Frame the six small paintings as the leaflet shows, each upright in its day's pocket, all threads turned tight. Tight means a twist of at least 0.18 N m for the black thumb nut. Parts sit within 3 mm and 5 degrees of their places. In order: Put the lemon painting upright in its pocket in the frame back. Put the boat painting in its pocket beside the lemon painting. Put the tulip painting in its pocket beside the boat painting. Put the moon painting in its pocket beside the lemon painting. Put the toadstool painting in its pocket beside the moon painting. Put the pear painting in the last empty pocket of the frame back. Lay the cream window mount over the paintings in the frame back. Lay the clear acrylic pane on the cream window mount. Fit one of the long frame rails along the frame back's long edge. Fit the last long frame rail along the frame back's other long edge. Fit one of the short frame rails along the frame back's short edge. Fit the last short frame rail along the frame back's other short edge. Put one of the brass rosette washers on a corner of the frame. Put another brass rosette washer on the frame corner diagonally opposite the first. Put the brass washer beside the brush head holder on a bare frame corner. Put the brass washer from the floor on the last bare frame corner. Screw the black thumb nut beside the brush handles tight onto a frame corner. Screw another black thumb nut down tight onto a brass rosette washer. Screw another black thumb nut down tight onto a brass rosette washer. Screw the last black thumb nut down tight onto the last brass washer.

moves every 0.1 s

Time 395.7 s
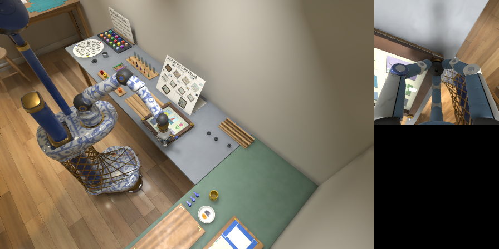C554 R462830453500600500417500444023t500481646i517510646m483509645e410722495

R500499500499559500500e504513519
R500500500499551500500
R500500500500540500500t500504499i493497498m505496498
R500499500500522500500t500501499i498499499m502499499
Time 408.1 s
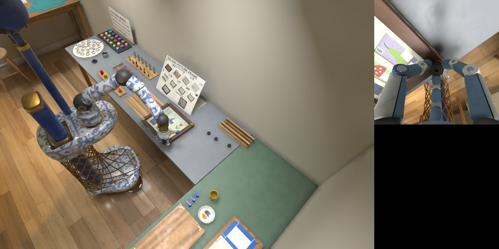C554 R462830453500600500440500420022t500481646i517509646m483509647e409721492

R499500500499561500500
R499500500500561501500
R499501500500559501500
R500500500500551500500
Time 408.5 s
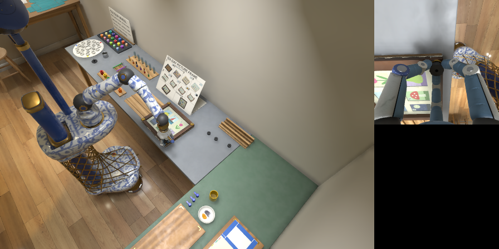C554 R462831453500600500400500495022t500481646i517509646m483509647e411725499

R499500500500540500500t500506497i492498497m508495496e502510512
R500500500500522500500t500502499i497499499m503498499
R500500500500504500500t500499500i501500500m499500500
R500500500500486500500t500499500i501501500m499501500
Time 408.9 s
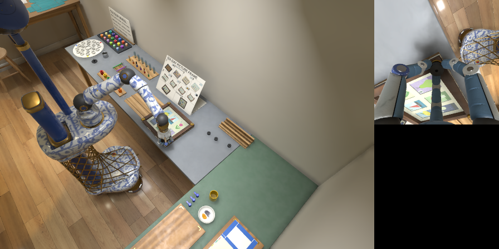C554 R462830453500600500405500530024t500481646i517510646m482510647e411728502

R500500500500471500500t500498500i502501500m498501500
R500500500500456500500t500498500i502501500
R499500500500445500500t500497500i503502500m498502500
R500500500500440499500t500497500i502501500
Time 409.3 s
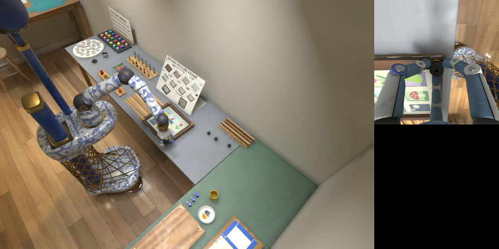C554 R462831453500600500401500484028t500478647i519511647m480510647e411724498

R500500500500440499500
R500499500500440500500
R500499500500439500500i501501500
R500500500500439500500
